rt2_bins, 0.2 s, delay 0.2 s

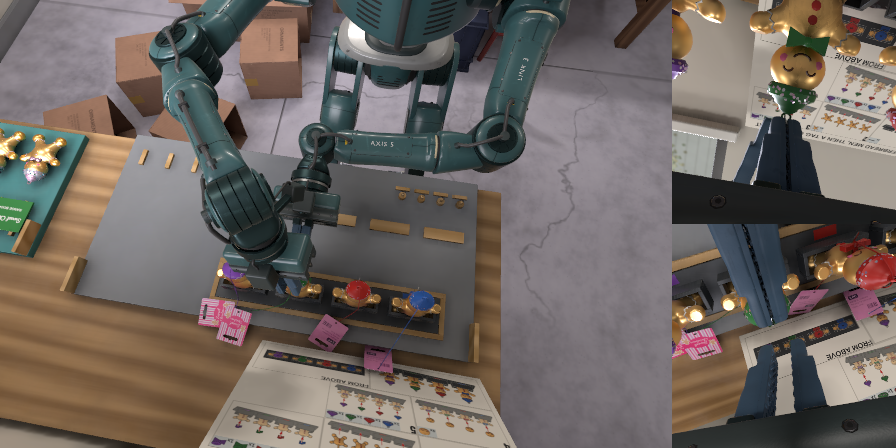R 638 -111 182, 24 20 -95, -1 98 21, 13. L 596 -110 167, 98 1 -17, -1 100 0, 1. Base. Camera 733 -22 746, -35 -6 -94, -17 98 1

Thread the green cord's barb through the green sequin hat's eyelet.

0 126 112 150 128 128 128 162 123 129 128 128 128 128 255 128 128 128
